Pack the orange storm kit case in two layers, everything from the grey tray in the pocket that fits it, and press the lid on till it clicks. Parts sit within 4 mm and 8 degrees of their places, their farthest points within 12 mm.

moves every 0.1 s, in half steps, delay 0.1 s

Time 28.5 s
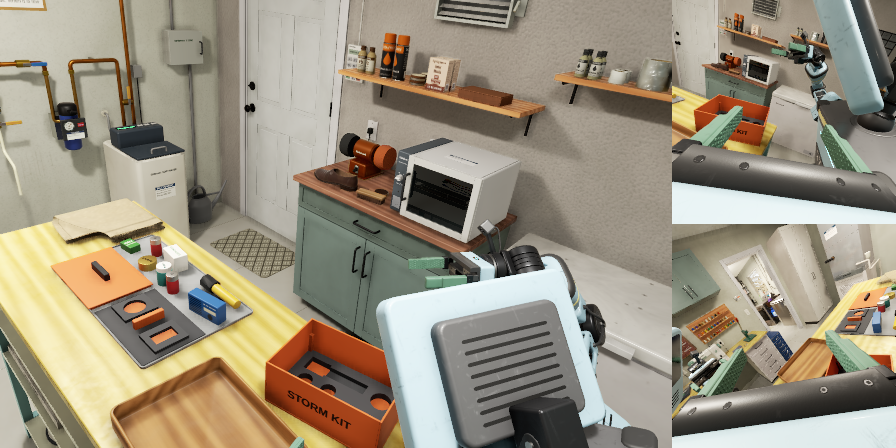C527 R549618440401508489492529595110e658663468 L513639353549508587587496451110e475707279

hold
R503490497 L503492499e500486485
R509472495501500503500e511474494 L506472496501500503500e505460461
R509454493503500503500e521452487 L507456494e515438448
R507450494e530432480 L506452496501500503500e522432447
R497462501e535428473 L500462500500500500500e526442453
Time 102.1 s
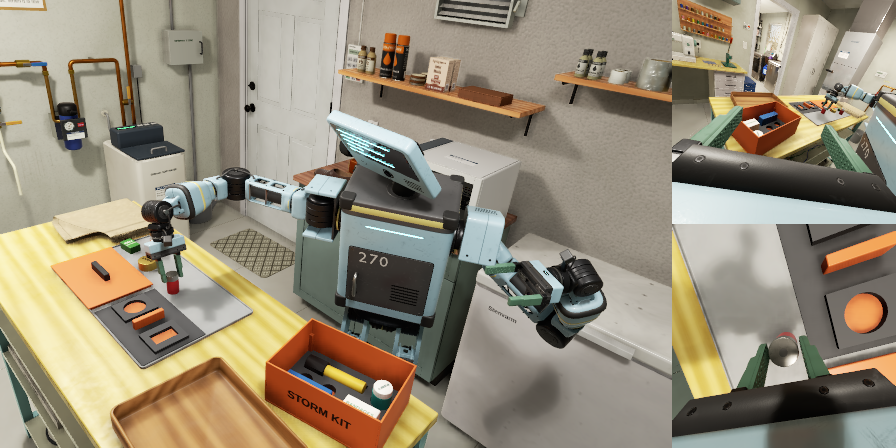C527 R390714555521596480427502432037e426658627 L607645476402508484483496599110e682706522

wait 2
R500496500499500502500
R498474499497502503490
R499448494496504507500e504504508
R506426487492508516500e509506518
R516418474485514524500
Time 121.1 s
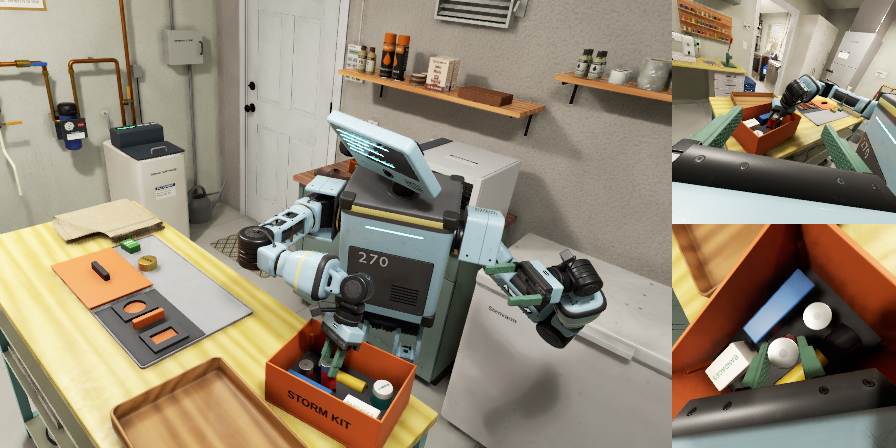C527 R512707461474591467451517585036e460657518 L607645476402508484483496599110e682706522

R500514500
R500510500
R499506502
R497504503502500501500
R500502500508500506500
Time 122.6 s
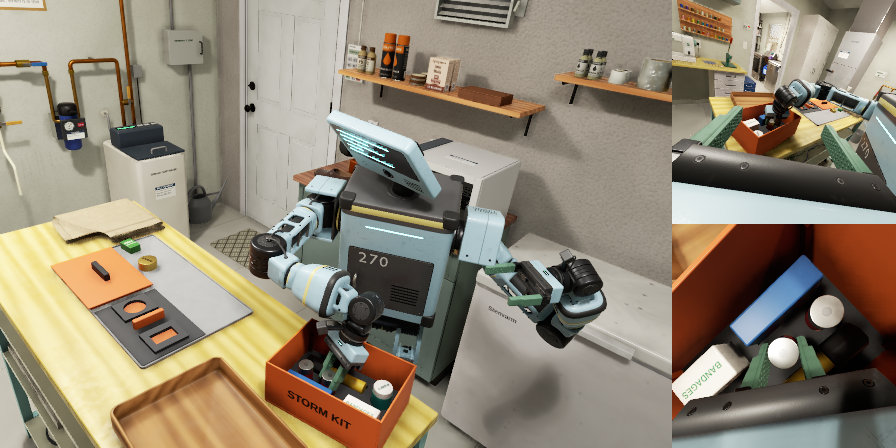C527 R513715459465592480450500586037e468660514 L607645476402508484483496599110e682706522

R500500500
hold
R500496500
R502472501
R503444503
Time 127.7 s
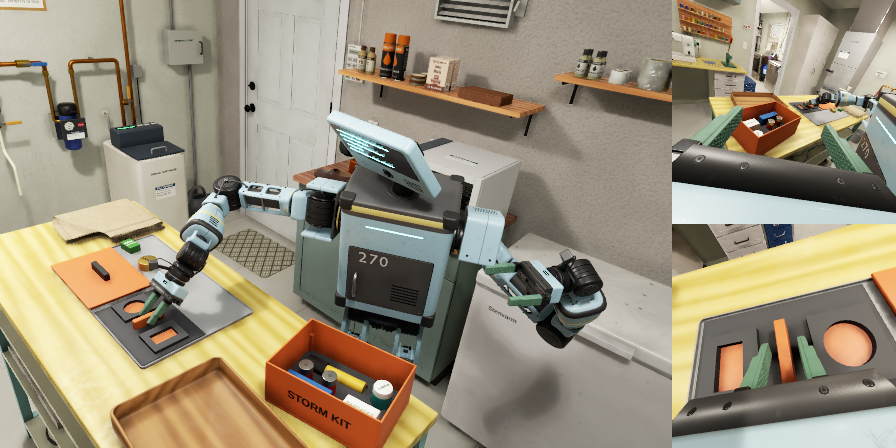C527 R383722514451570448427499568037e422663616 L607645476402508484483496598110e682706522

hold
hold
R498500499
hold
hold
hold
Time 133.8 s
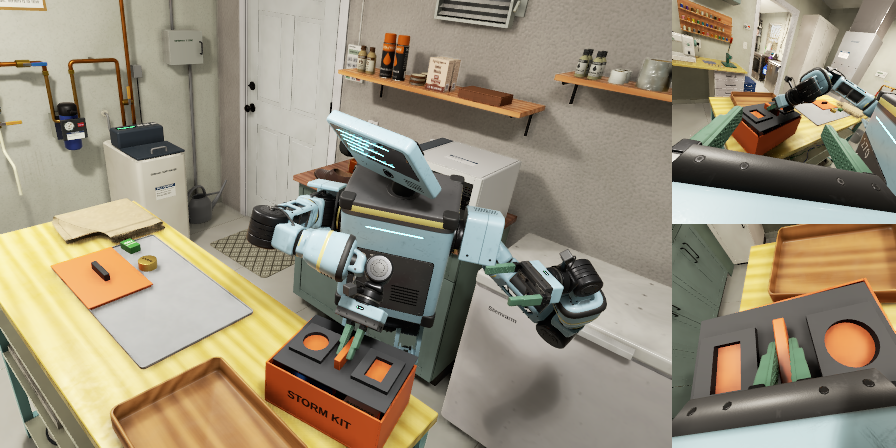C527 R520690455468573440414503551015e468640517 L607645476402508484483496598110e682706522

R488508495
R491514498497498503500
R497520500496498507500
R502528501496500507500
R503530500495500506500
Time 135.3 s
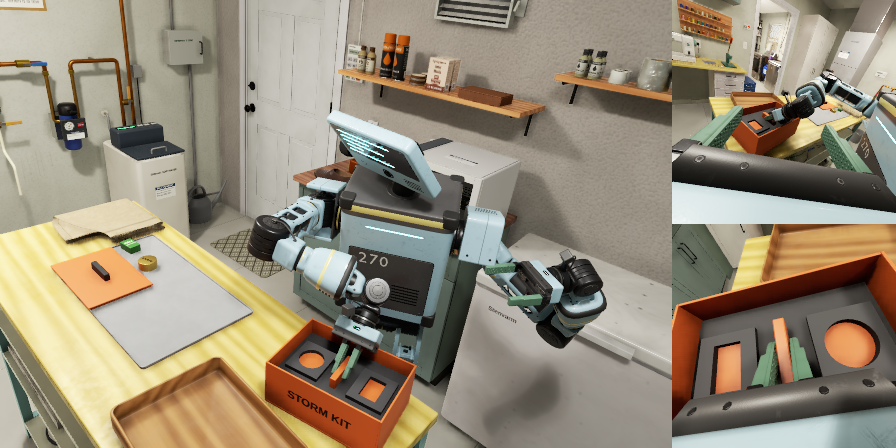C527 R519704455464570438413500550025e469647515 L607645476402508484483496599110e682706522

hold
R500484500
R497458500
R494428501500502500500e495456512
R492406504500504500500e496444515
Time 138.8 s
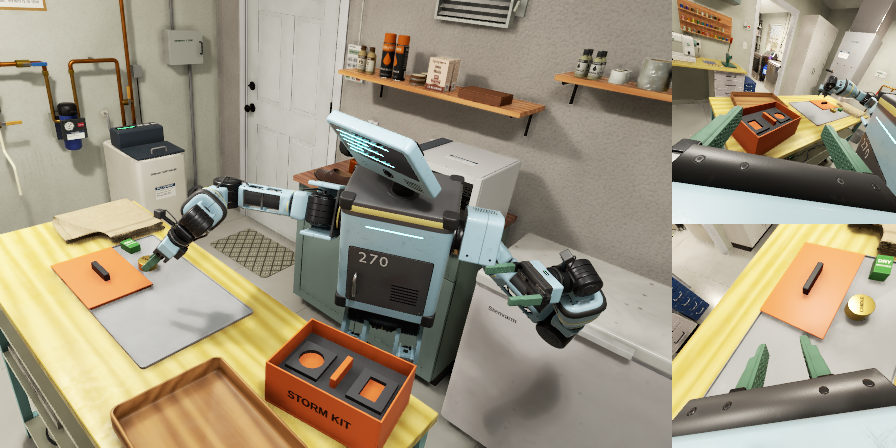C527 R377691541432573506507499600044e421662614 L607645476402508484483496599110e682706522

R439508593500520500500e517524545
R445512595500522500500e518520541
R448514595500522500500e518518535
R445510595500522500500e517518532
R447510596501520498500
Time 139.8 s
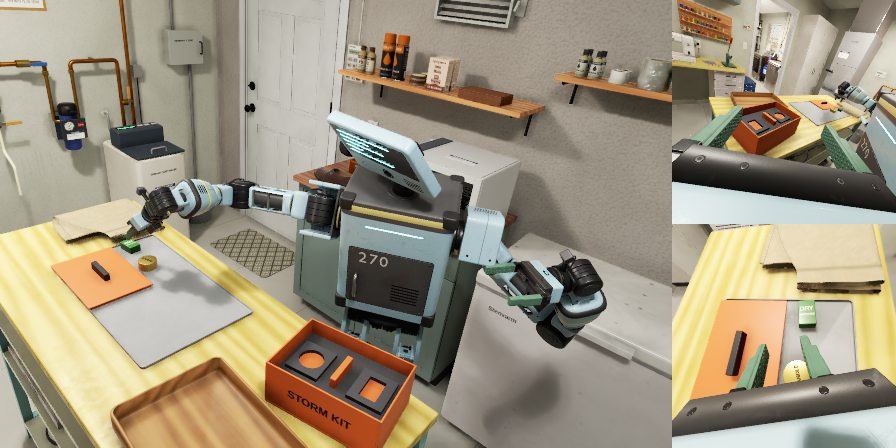C527 R346697593440574532546499589044e429670632 L607645476402508484483496599110e682706522

R463522570500516500500
R474522551500512500500
R485522531500508500500
R494518513500506500500
R497510503
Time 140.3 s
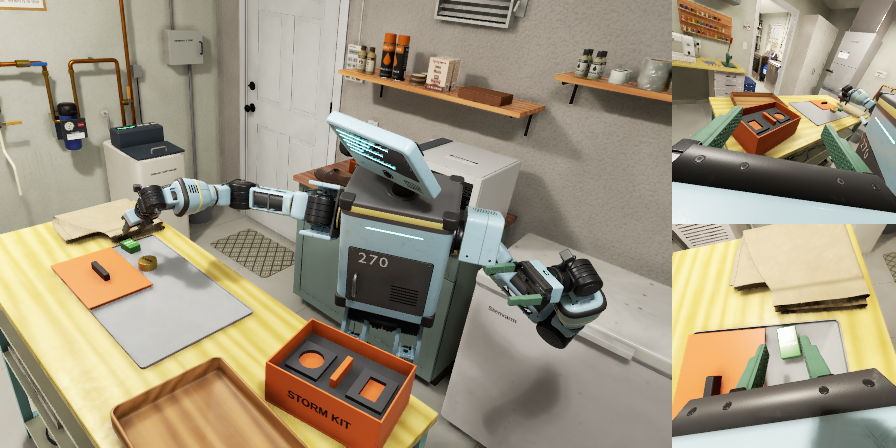C527 R337703610446574539558499582044e430671632 L607645476402508484483496599110e682706521

R500504500
hold
hold
hold
hold
R493518505500500500518
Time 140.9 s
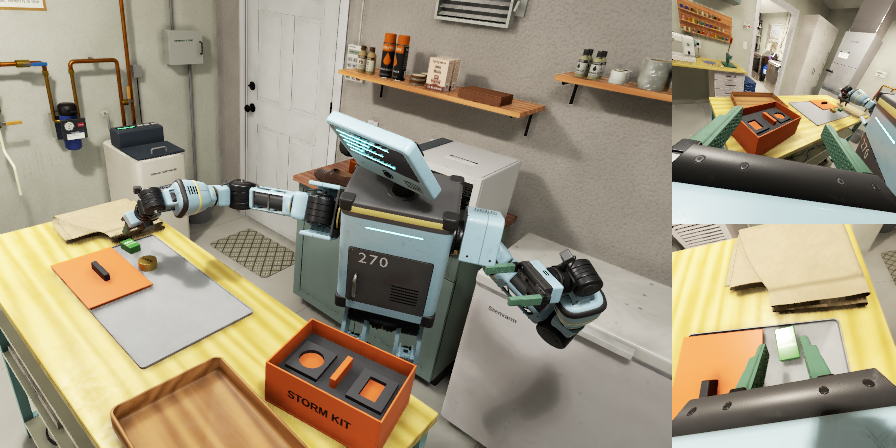C527 R337704611446574540559499581044e430671632 L607645476402508484483496599110e682706521

R485538509
R481550510e498510493
R483554512
R485550511
R487540510
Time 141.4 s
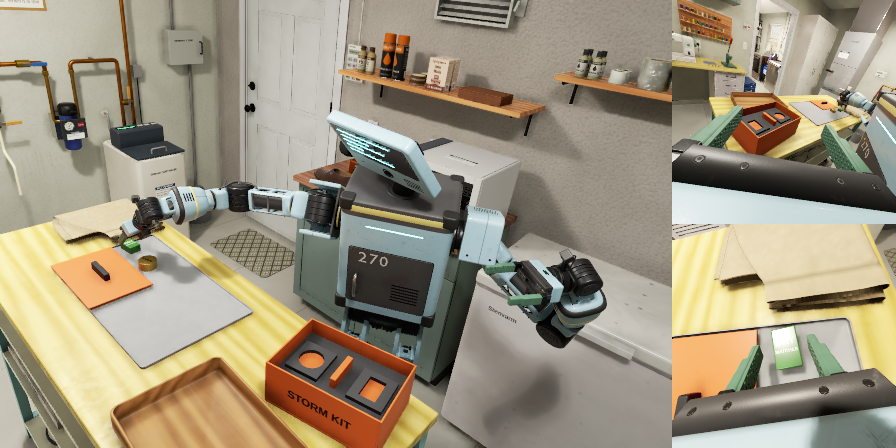C527 R333716613446574540559499581062e429672631 L607645476402508484483496599110e682706522

R492524506
R496512502
R497506500
R500502500
hold
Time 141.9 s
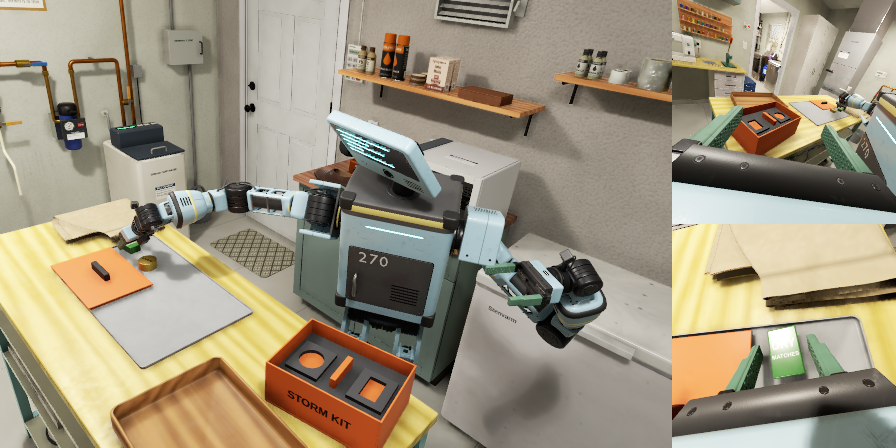C527 R331721615446574540559499581062e428672629 L607645476402508484483496599110e682706522

hold
R500500500
hold
hold
R500500500500500500472
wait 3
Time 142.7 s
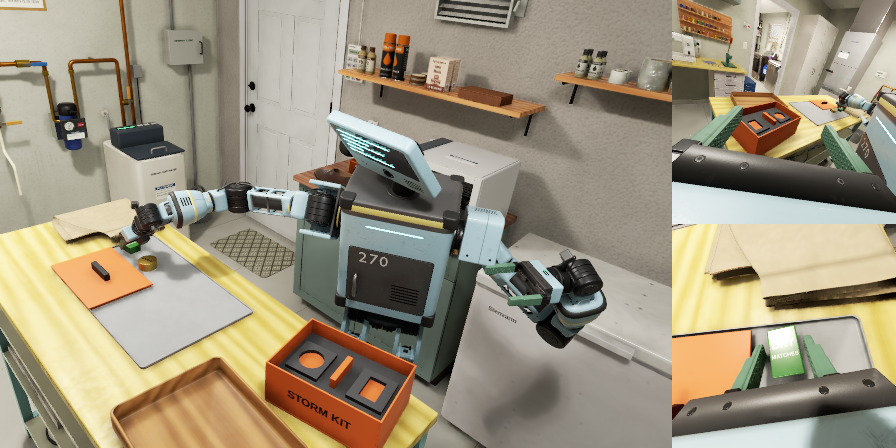C527 R332721615446574540559499581045e428672629 L607645476402508484483496599110e682706522

hold
hold
R500486500500500500493
R500458497
R502432491500494500500e505500507
R510412482499488502500
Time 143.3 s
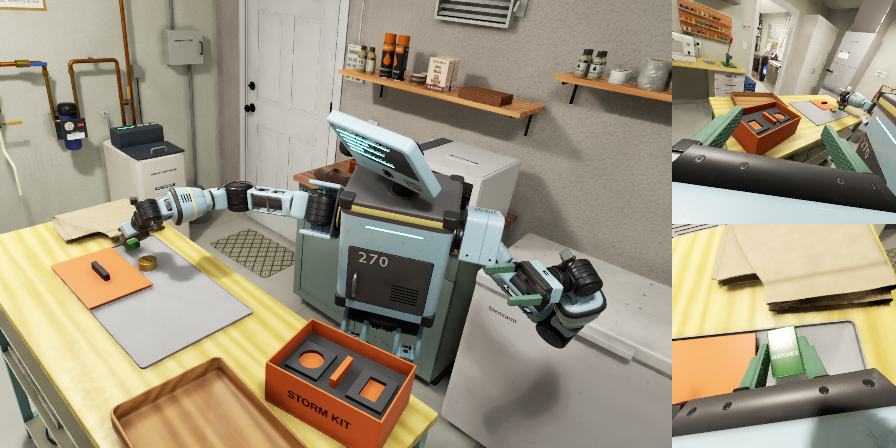C527 R332715614446574540558499581039e428671630 L607645476402508484483496599110e682706522

R522412467499484502500
R539426449497482500500
R553448435498480499500e509504515
R563468427498480499500e508510512
R566482420498482499500e506508508
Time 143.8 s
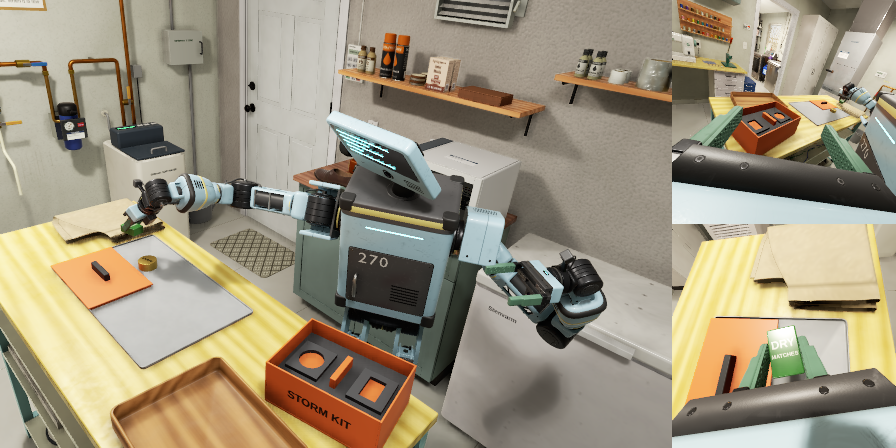C527 R341695601440575528544501590039e431672634 L607645476402508484483496599110e682706521

R569492419498482499500e502504501
R569494419498482499500e500500500
R572496419498482499500e497500495
R571496416497482497500e493500489
R571496416497480497500e490496484
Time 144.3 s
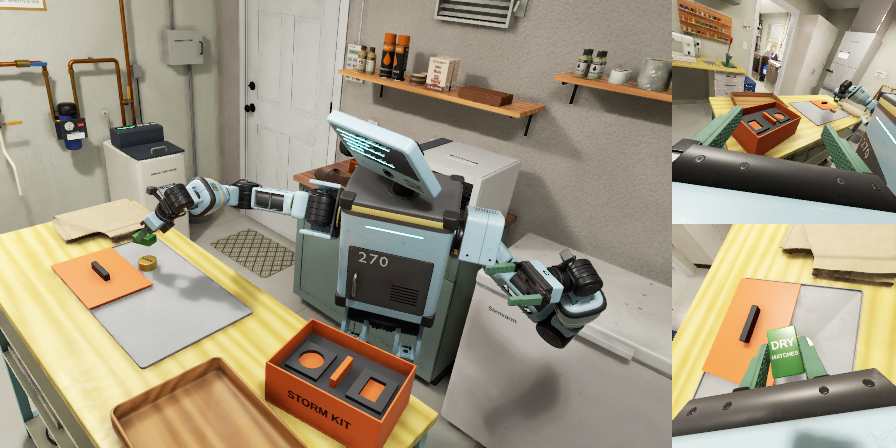C527 R360693579436575517527502596039e432672635 L607645476402508484483496599110e682706522

R571496416498480499500e487494479
R571496416498480499500
R573496418497482497500
R575494419498482496500
R576494420500480497500
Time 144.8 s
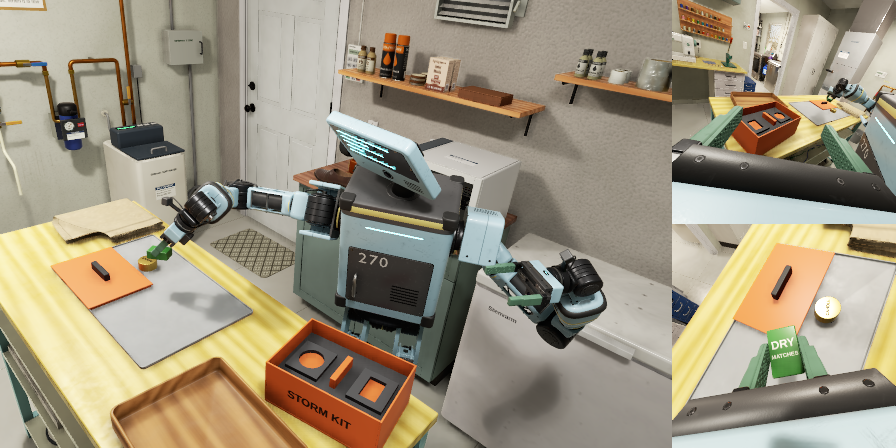C527 R380691556435576504510504599039e428670629 L607645476402508484483496599110e682706521

R578494421498480499500
R578494421498482499500
R579494423497482497500
R581494424497480497500
R582494425498480499500
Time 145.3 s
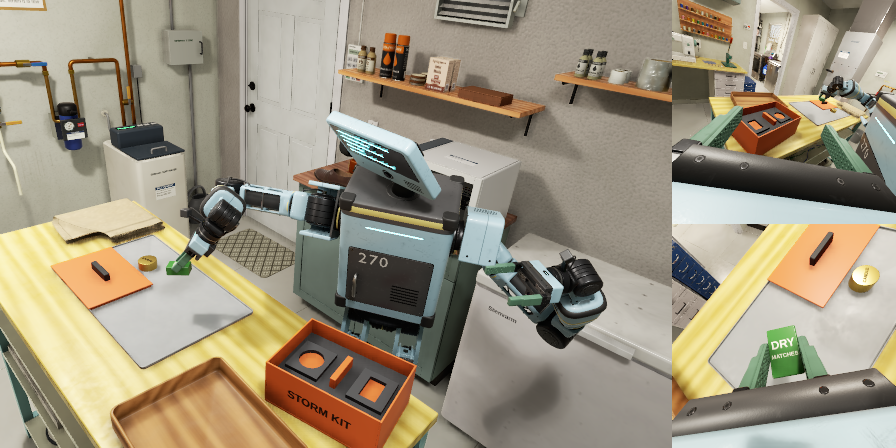C527 R402689535437577491492505600039e422663616 L607645476402508484483496598110e682706521

R584492426500482497500
R584492426500482497500e487458422
R585494428498480499500e496454417
R587492429497480497500e502454416
R590496432500482497500
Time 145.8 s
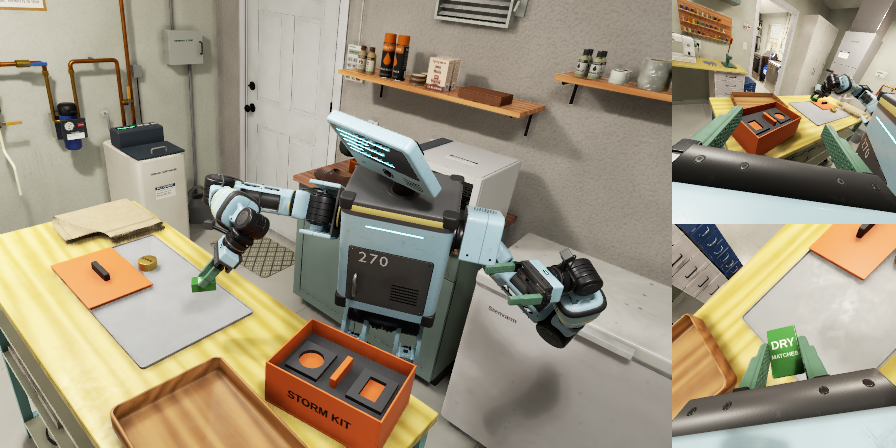C527 R425687515441578479474506596039e418652595 L607645476402508484483496599110e682705522

R590490432498482499500
R592492433497480497500
R592494436498480496500
R592492436500480497500e533464413
R593494437500480497500
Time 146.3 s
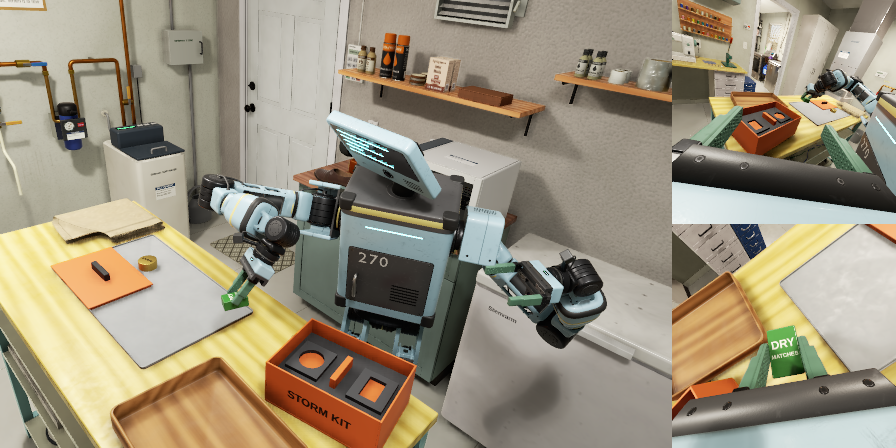C527 R453685495448579467456508589039e424640564 L607645476402508484483496599110e682706522

R596492437498480499500
R596496439500482497500
R598492441500482497500e551480423
R597492442500480497500e557480428
R598492444498480499500e559484432
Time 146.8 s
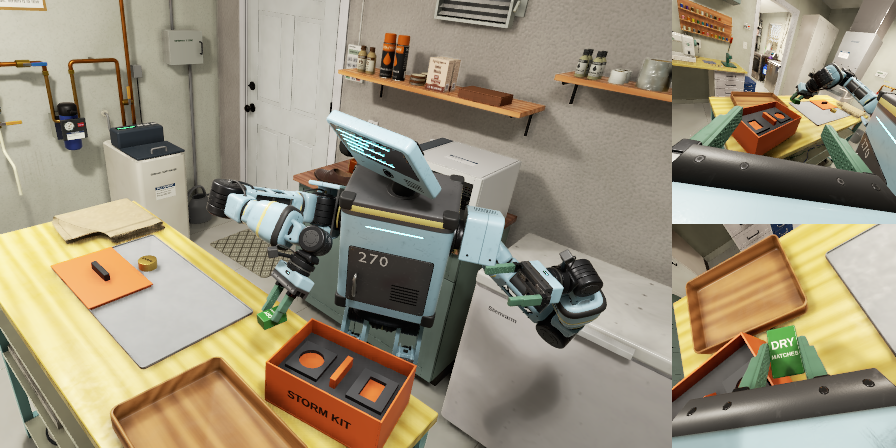C527 R477684479455580459442509581039e435635546 L607646476402508484483496598110e682706522

R600492442497480497500e563488436
R598492444498480496500
R601492443500480497500
R600496445500482497500
R600492445500482497500
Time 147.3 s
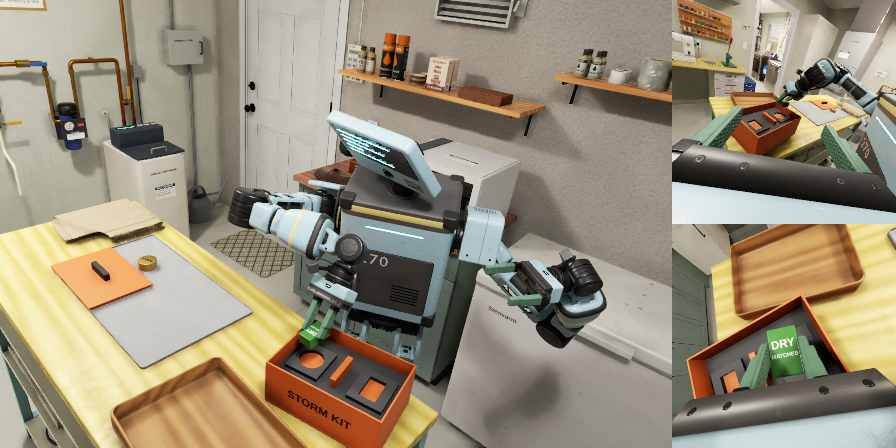C527 R504682464465580452429511569039e453633528 L607645476402508484483496598110e682706522

R600496445498480499500e577498457
R600502445498480499500e579500461
R594512448500482497500
R585526453500482497500
R562538466498484499500
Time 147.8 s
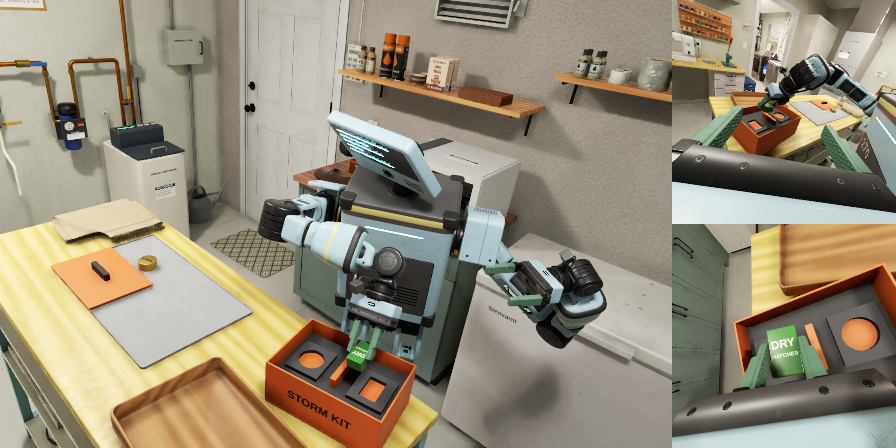C527 R531683449476581447418512556039e475634516 L607646476402508484483496598110e682706522

R531546481498490499500
R508540494
R498526499
R500512500
R500504500
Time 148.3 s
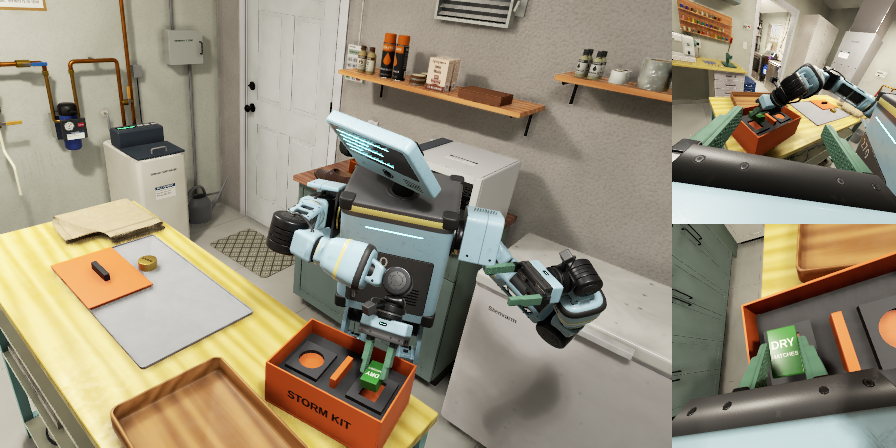C527 R537692445480581445415513551039e481640512 L607645476402508484483496599110e682706522

R500502500
hold
hold
hold
R502510501
R502520501500498500500
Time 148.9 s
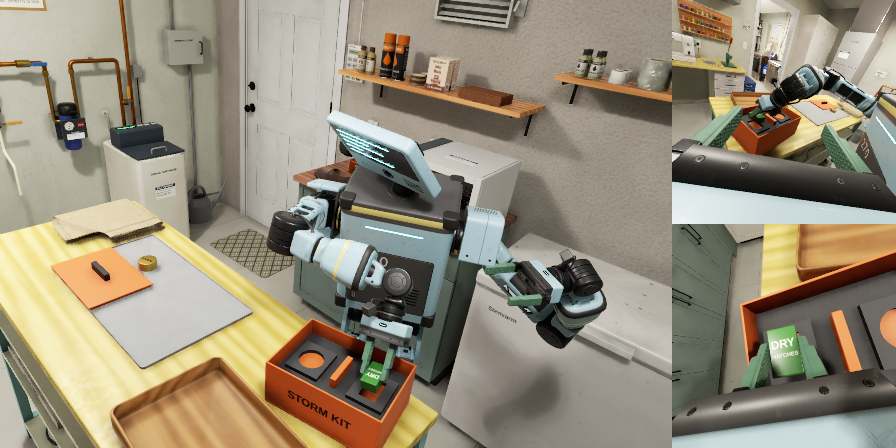C527 R537693445479581445415513551039e481640512 L607645476402508484483496599110e682706522

R502524501
R499520502
R499516502
R498512499
R497506497
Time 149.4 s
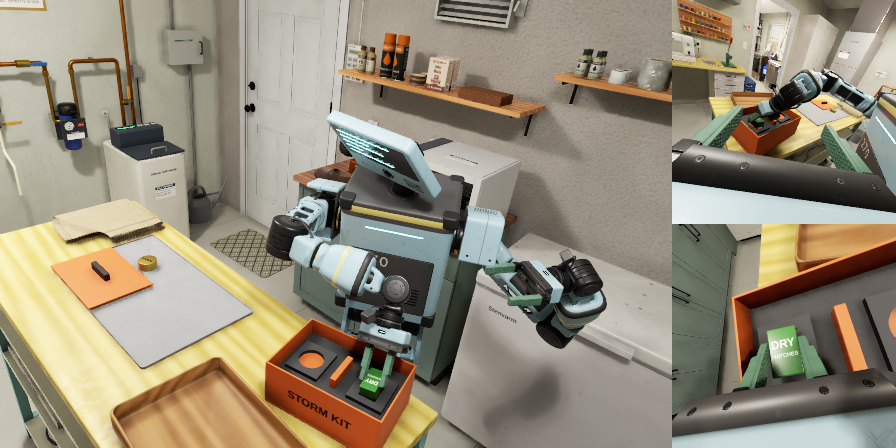C527 R537698446480581445414513550039e481643511 L607645476402508484483496599110e682706522

R494504498
R496504499500500510500
R500508500496500520500
R507510501494500523500
R509512502496500520500
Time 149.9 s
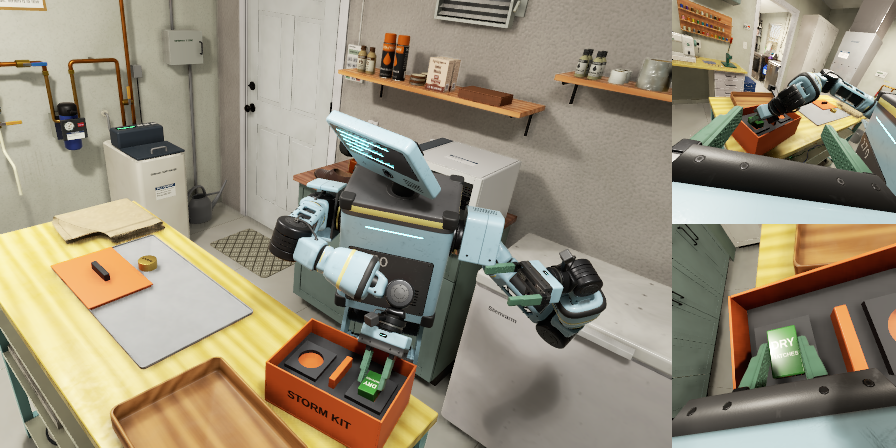C527 R537700445472577443413506550039e483643511 L607645476402508484483496599110e682706522

R506508502498500512500
R502504501499500504500
hold
hold
R500504500501500498540
R500504500501500498540
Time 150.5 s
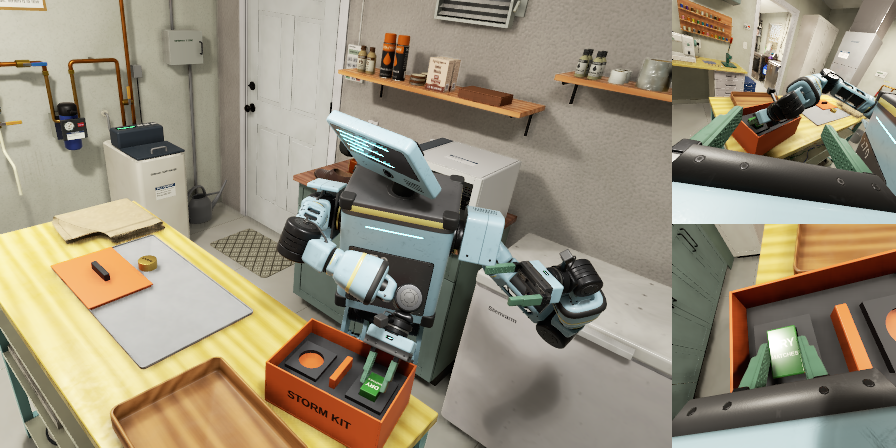C527 R538701445466574442413500550039e489643510 L607645476402508484483496598110e682706522

R500502500500500500540
R498498499500500500527
R500500500
hold
R502486501
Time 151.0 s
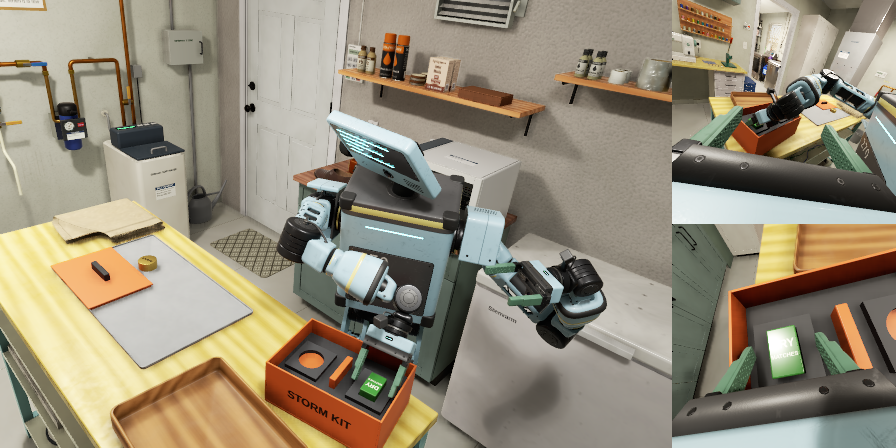C527 R538702445466575442413499550083e489643510 L607645476402508484483496599110e682706522

R502460501
R493436505e490458512
R478420511500498500500
R455430520500496500500
R427460528500494500500
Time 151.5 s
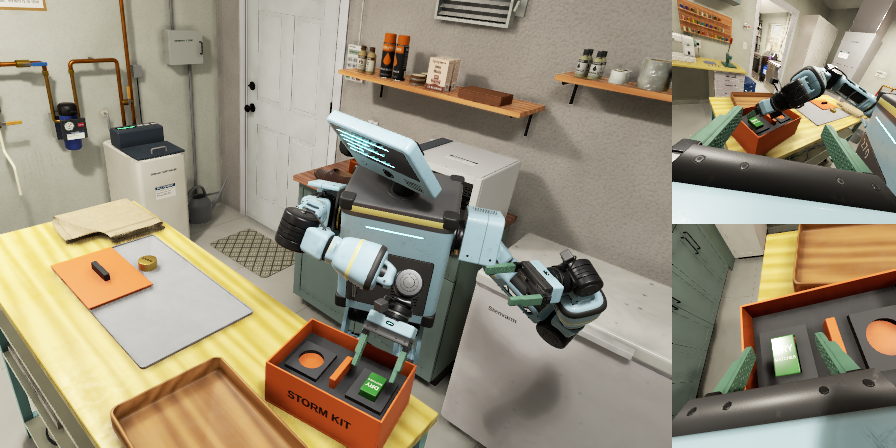C527 R536689446467574442413500549083e486636512 L607645476402508484483496599110e682706522

R408484530500494500500
R402496534500494500500
R404502535500494500500
R404506535500494500500e407500556
R405508533500494500500e414502561
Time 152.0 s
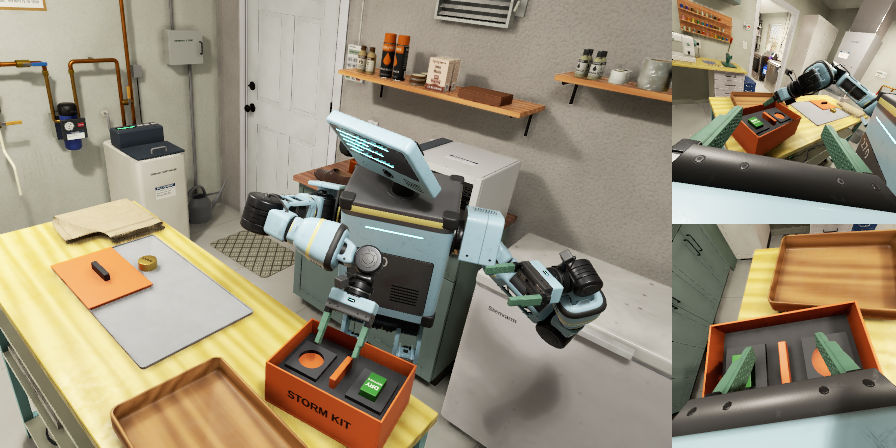C527 R513684455471574440410500544083e461633523 L607645476402508484483496599110e682706522

R404508535500496500500e416510568
R404508535502494501500e419516573
R404508535502494501500e425516578
R403512536500494500500e427522585
R404506538500494500500
